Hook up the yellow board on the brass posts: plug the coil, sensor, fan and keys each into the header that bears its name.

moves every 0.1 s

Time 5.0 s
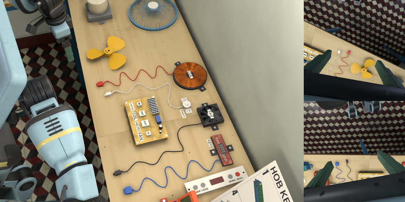C556 R431725370500600500451500587110e462691303 L423723456500600500450500587110e359691492

hold
B501499494
B502496482
B503494471
B503494470
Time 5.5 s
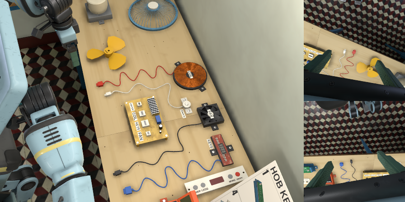C556 R434725363500600500456500590110e461691296 L430723450500600500456500590110e367691490

B502497483
hold
hold
hold
hold
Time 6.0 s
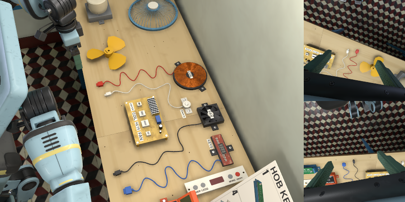C556 R434725361500600500458500591110e460691292 L432723448500600500457500590110e372691489

L504509503499501504460
L507519508497502509460
L510528512495503512460
L512534513494504514460
L512537513494504516460
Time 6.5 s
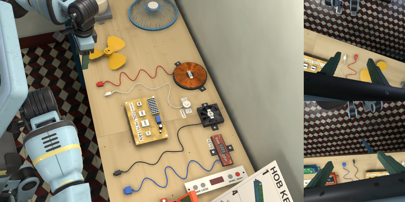C556 R434725361500600500458501591110e460691292 L437737454480598492462500593058e379699489

L512538513495504516469e523516490
L512540512495504516500e522511486
L511541512495503515500e524512484
L511543512495503515500e527520482
L510543511495504514500e528528481
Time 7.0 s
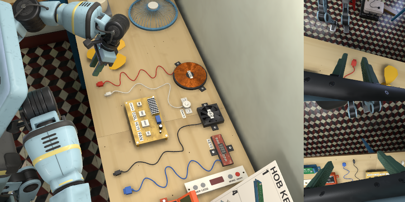C556 R434725361500600500458501591110e460691292 L443760460451585484469500595034e393708481

L508540509496504513500e525528479
L506535507497503511500e524518475
L505527505498502507500e519510477
L504519503499501504500e512508483
L501510502e507504491
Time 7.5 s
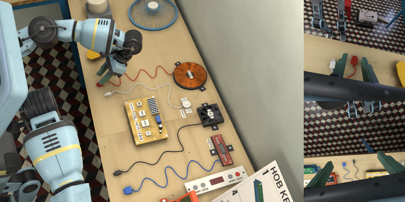C556 R434725361500600499458501591110e460691292 L446775463437576482473500596034e404718469

Re500500500 L500503501501500501500
hold
hold
L501498500
hold
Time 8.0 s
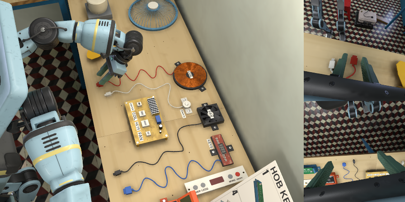C556 R434725361500600500458500591110e460691292 L446775464437576482472499596034e405719469

hold
L500501500
hold
hold
hold
L500508501
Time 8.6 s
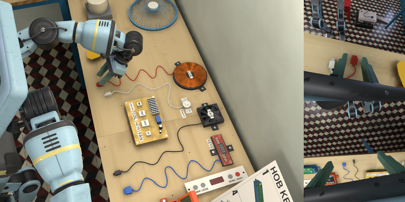C556 R434725361500600500458500591110e460691292 L446776464437576482472499596034e405719469

L500515503499501500500
L500515502
L500512501500500500500
L500509500
L500506500
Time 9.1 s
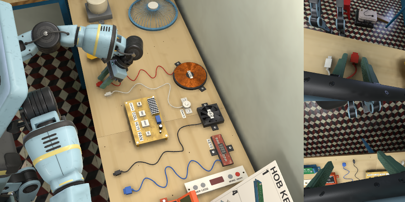C556 R434725361500600500458500591110e460691292 L445783464437575482473500596034e406724469

L500505500
L500504500e501499498
hold
L500502500
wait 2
R500500500500500500460 L500502500500500500466
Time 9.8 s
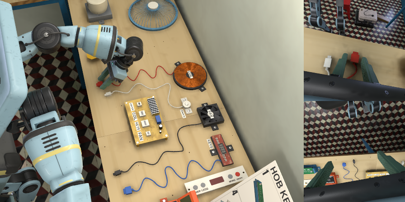C556 R434725361500600500458500591110e460691292 L445784464437575482473500596034e406724468

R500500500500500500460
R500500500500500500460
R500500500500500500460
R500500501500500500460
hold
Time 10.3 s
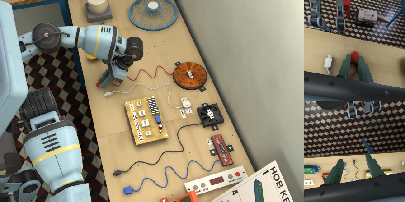C556 R434725361500600500458500591047e460691292 L446784464437575482473500596019e406724468

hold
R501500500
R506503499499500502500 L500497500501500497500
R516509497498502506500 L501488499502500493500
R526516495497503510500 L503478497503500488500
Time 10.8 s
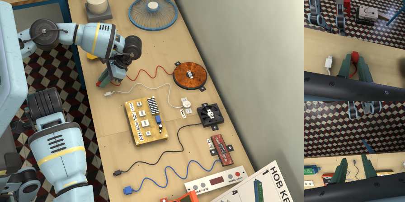C556 R437727361496600498459500591035e461694291 L446782464440579484473500596019e404720471

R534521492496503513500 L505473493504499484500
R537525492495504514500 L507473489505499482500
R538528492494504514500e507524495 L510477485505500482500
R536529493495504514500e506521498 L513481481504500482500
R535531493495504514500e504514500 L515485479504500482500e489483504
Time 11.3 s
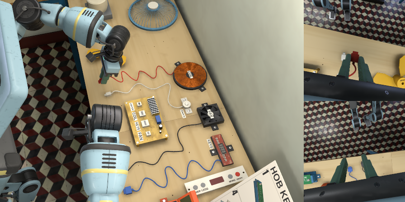C556 R457741357469595490466499594035e465708288 L451769457470595492473500596019e394703477

R533534493495503513500e504511504 L517489477505500482500e492488502
R530535494496503512500e505510508 L518492477505500482500
R528537495496503512500e506513511 L519492476504500481500
R526539496496503511500e507517514 L519494476504500481500
R522540496497503509500e506514515 L520496476505500482500e500493495
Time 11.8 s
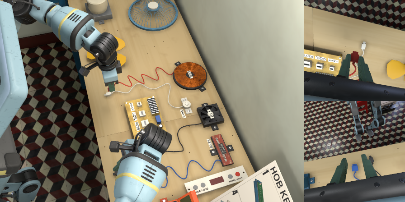C556 R473761354446583485472499596035e468716293 L461764444504600502473500596019e391695476

R517536496498502508500e505513514 L521497477505500482500e503500496
R513530498498502506500e504515512 L521500477504500481500
R509524499498502504500e503514509 L522500477504500481500
R505515499499501502500e502508506 L523501479505500481500e508499489
R501507499500500501500 L522504480505500481500e510507492
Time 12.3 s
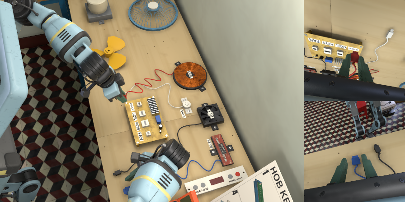C556 R480776352436575484476500597035e470723299 L473763432539592511472500596019e394694471

L522504483505500481500e510506491
L522506485505500482500
L521508489505500483500
L518509493504501484500
L514508497503501487500
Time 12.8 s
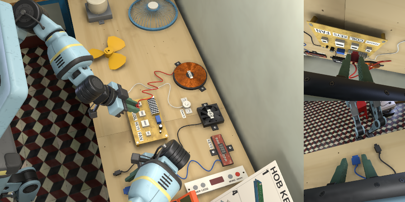C556 R480776352436575484475500597035e470723299 L485767425566573519473500596019e400698466

L510508499503500490500
L506505500502500493500
hold
L500500501
hold
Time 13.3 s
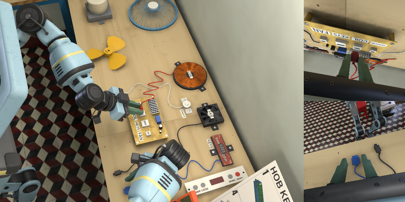C556 R480776352436576484475500597035e470723299 L488769425573565521473500596019e402701465

hold
hold
hold
L500499501
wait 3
R500503500 L501503501
R499505500500499500500 L502505502
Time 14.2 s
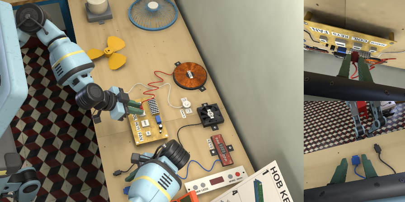C556 R480776352436576484475500597035e470723299 L488769425573565521473500596019e402701465

R499506500 L502506502
R500506500 L501505501
R500505500 L500505500
R500505500 L500505500
R500505500 L499506501
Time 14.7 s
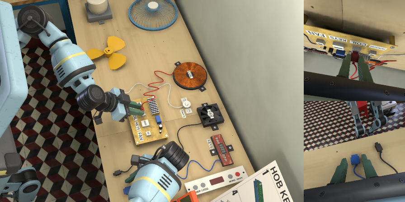C556 R479779352437576484475500597035e471725299 L489772426573565521473500596019e402703465

R500505500 L499507502
R500505500 L499508500
R500505500 L500509498
R501504501 L499511500
R501504500 L499511503
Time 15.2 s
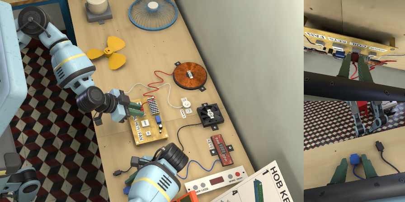C556 R479782352437576484475500597035e471726300 L489773426574563521473500596019e403704465

R501504500 L499512502
R500504500 L500509499
R500503501 L500509499
R501503501 L500508500
R502503500 L500506500
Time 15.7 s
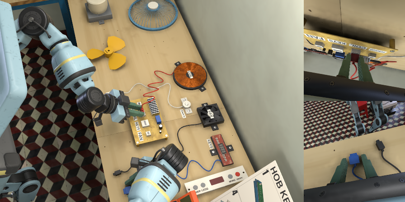C556 R479783352437575484475500597035e471727300 L489774426574563521473500596019e403704465

R501504500 L500503500
L500501500
L500499499
hold
hold
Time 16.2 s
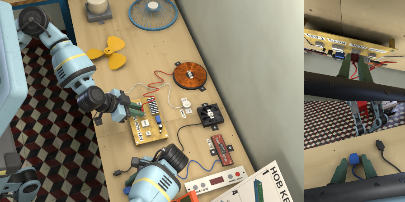C556 R479783352436575483475500597035e471727300 L489774426573565521473500596019e403704465

R501503500500500499464
R501502500
R501501500
R500501500501500500500
hold
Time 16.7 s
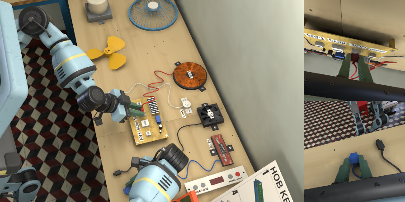C556 R479783352436575483475500597023e471727300 L489774426573565521473500596019e403704465

hold
hold
hold
L500499499500500500510
hold
hold
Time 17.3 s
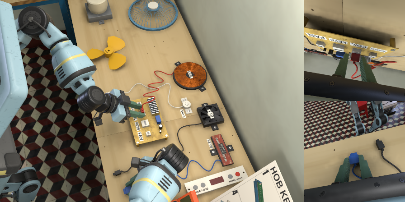C556 R479783352436575483475500597023e471727300 L489773425573565521473500596029e403703465

hold
R500496500501500497500 L495498500499500502500
R500488501502500493500 L486492499498500507500
R500479505503500488500 L479488500497499511500
R500474510504500484500e496475489 L477487503496499515500
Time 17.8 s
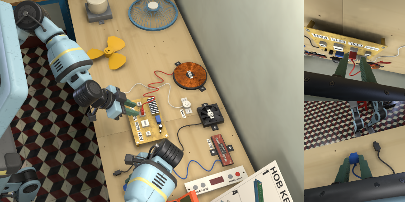C556 R479777354448584486474500597023e470723296 L482770425564574519472500596029e400700467

R501474515504500482500 L478490506495499518500
R501478519505500482500 L481492509495499518500
R501482524505500482500 L484495511495499518500
R501486528505500482500 L486497513495499518500e494499507
R501489532505500482500 L487499514495499518500
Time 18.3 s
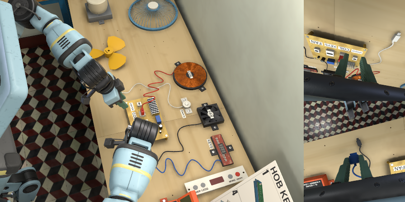C556 R480767367480598495474500597023e468712296 L472766431536593511471500596029e395696471

R502491533505500482500 L488499515495499518500
R503493534505500482500e499486518 L488500515495499518500
R504494534505500482500e498484520 L488500516495499517500
R504496533505499482500e498487520 L487501516495499517500
R505497533505499481500 L487501516495498517500
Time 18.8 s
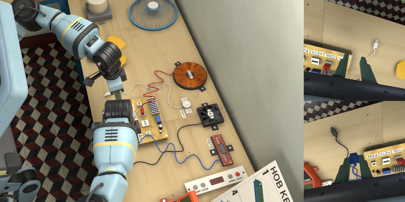C556 R482764386514599504473500596023e467704306 L465766439503600501469500595029e396701474

R505498533505500481500 L488503515494498518500
R506499534505500482500 L488503515494499518500
R507502533505500482500 L488504515495499517500
R508503531505500481500 L488505515495499517500
R509504528505500481500 L489508513495499517500
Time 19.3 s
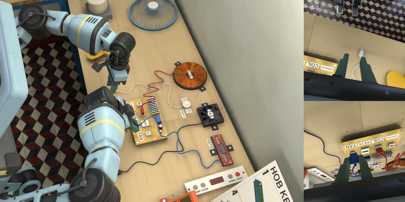C556 R485764404548587513473500596023e466701320 L458768447470595489466501594029e400709473

R510506526505499482500 L491511512495499517500
R511509521505499483500 L493512510495499517500
R511510515505500484500 L495513507495500515500
R510509510504500487500 L497512503496500512500
R508507506502500490500 L498511501498500509500
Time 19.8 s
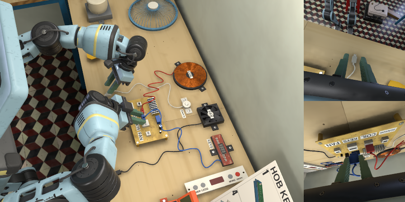C556 R491768413570568520473500596023e465704330 L455775451446582480465500594029e408721465

R506505502501500494500 L499508500499500505500
R502503501501500498500
hold
hold
hold
R501502499 L500502502
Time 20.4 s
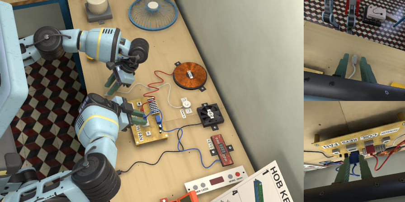C556 R492770413573565521473500596023e465705332 L455776451444580479465500594029e409724462

R501504499 L500504504
R501505500 L500505503
R500505500 L500505501
R500505500500501500500 L500505500
R500506500 L500505500
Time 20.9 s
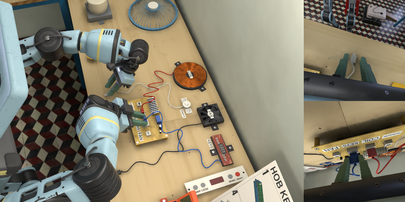C556 R492772413573565520473500596023e465706332 L455779452444580479465500594029e409725462

R501506498 L500505500
R501507497 L500506500
R501508499499500500500 L501506500
R500510501 L501505500
R501511499 L501504500
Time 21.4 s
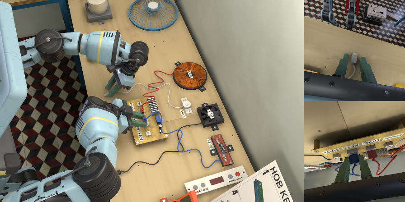C556 R492773413574564520473500596023e465707333 L455782452444580479465500594029e410727462

R502511496 L501504500
R501508498 L501504500
R501509500 L501503500
L501503500
R501508499 L501503500
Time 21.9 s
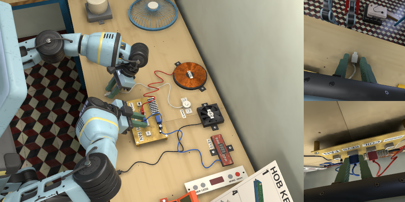C556 R492774413574564521473500596023e465708333 L455783452444580479465500594029e410728462

R501506499 L501503500
R501503499e499496500 L501502500
R501501500e499496500
R501499500 L500501500
hold
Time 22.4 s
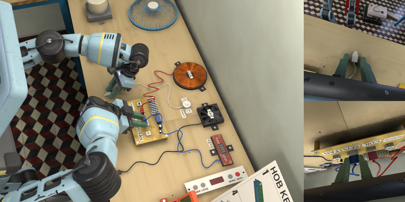C556 R492774413573565520473500596023e465707333 L455784452444580479465500594029e410728461

hold
R500499500500500500510 L500501500500500501471
hold
hold
hold
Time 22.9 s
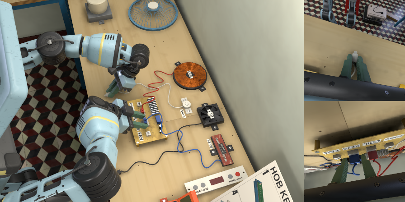C556 R492774413573565520473500596033e465707333 L455784452443580479465500594013e410728460

R496497499500500502500 L500496501501500497500
R487492495499500507500 L500488501502500493500
R481488490497499512500 L501480499504500489500e485471523
R479487486495499516500 L502475497505500486500e482466523
R481489482494499518500 L504475496505500484500e481467520
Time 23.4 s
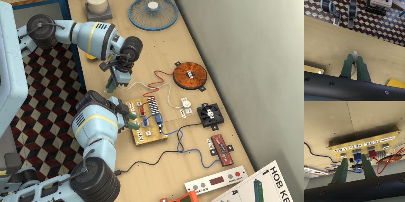C556 R484768408558579517472500596033e465703328 L456775451459590485465499594013e404717470

R485492481494498519500 L506478495505500483500
R488495480495498519500 L508483493505501484500
R491497478495498518500 L509486492505501484500
R493499478494498518500 L510488491505501483500
R493499478494498518500 L510490490505501483500
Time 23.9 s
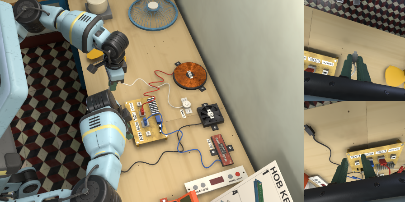C556 R478766396527596509468500595033e467703316 L461766447490599496467500594013e396705476

R494499478494498518500 L511492490505501484500
R494500477494498519500 L512494491506501484500
R493502478493498519500 L513495491506501483500e493486500
R493502477493498518500 L513496491505501483500e493487500
R493502477493498517500 L513497491504502483500
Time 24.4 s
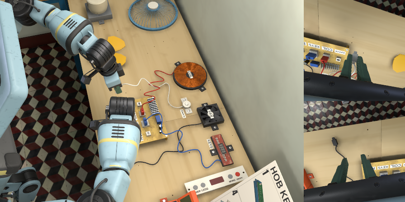C556 R475766384492600497465500594033e468707310 L468763442521598507469500595013e392698477

R493502477493498518500e502508495 L514499491505502483500
R493504478493498518500e502508497 L514500491505501483500
R494506479493498517500 L514501492505501483500
R495507480493499518500 L515502493505501483500e502505501
R495509483493499518500 L515503493504501484500e505511502
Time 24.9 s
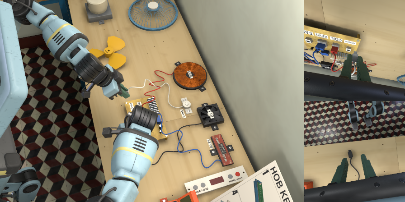C556 R471769372460590484462500592033e470713308 L476764438551585515471500596013e391696476

R496512487493499516500 L516505494504501483500
R497513491494499515500 L516506496505501483500
R498513494495499512500 L515508497505501484500
R499511497496499509500 L513509498504501485500
R499507499497500506500 L511508500503500488500
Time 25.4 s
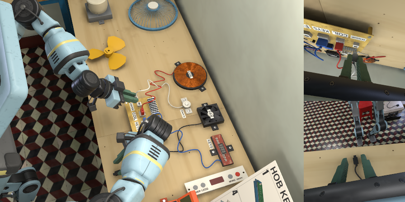C556 R470776368440576474460500592033e471722312 L484768436573565521473500596013e395702476

L509507501502500491500
R500501500 L506504501502500494500
hold
hold
hold
R500502499 L500502500
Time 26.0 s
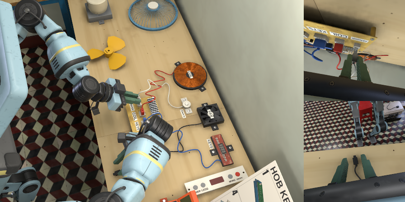C556 R470776368440575474460500592033e471723313 L486769436577559523472500596013e396705476

R500504499 L500503500
R500505499 L500504500
R500505500 L500505500
R500505500 L500506500
R500505500 L500506501
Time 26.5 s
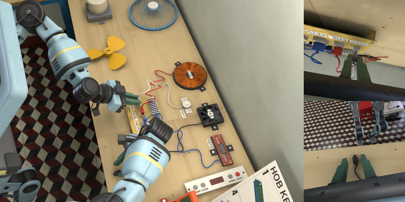C556 R470779368440575474460500592033e471724313 L486772436577559523472500596013e397707476

R500505500 L499506502
R500505500 L499507503500500500500
R500505501 L500508501
R500505501 L501509499
R501505500 L500511501
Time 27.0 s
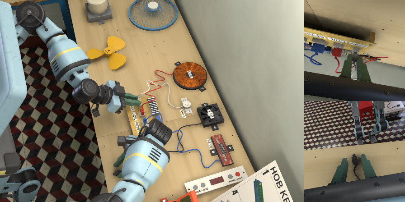C556 R469781368440576474460500592033e471726313 L485772436579557523472500596013e397708476

R501505500 L500512503
R501504500 L500512502
R501503501 L501509499
R501502501 L501509500
R501503500 L500508501
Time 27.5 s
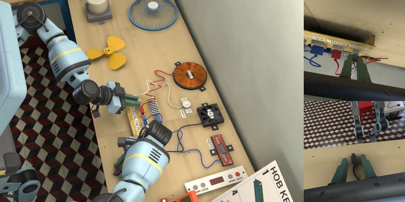C556 R469783368440575474460500592033e471727314 L485774436579557523472500596013e397709476

L500506501
R501502500 L500503500
L500501500
L500499500
hold
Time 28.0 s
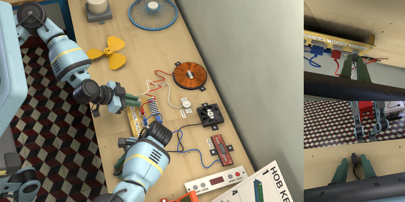C556 R470783368439575474460500592033e471727314 L486774436578559522472500596013e397708476

hold
R501501500500499500467 L500499500500500500513
hold
R500501501501500500500
L500500500
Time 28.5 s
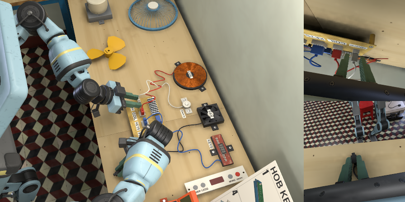C556 R470783368440575473460500592013e471727314 L485773436578559522472500596026e397708476

R499497501501500497500 L495495499500500501500
R500489501503500493500e499485492 L485487498499500503500e491484503
R501480502505500490500 L474477500498500506500
R501476504506501487500 L467469504498500510500
R503476507506501484500 L468465507497500512500e473481517
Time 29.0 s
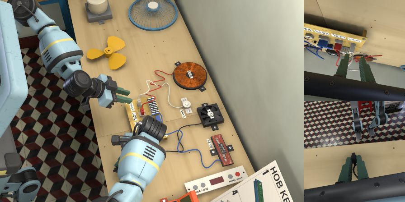C556 R470776369451585479460500592013e471719309 L475764436572566521473500596026e390699479

R504479509506501484500 L473467509497500512500e476497521
R505483512506502484500 L479473510497500511500e481501517
R506486514507502484500 L485479509497500509500e487500510
R507488515507502484500 L491486506498500506500e492500506
R508490515506502484500 Le498501502
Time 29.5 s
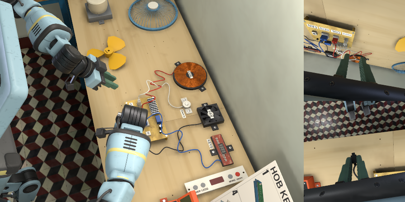C556 R473767376480598492463500593013e469710305 L465750441560579517473500596026e380697487

R508493516506502484500
R508494517506502484500
R509495517506502483500 L500500500
R510496517506502483500
R511498517506502484500e497490507
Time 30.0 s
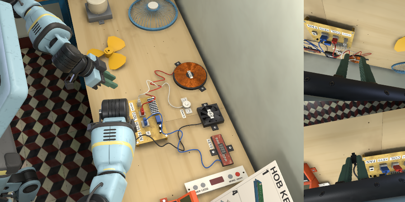C556 R478764385511599504467500594013e467705306 L465750441559579517473500596026e380697487

R512499517505502484500
R513499517505502483500
R513501517505502483500
R513502517505502483500
R514503516505502483500
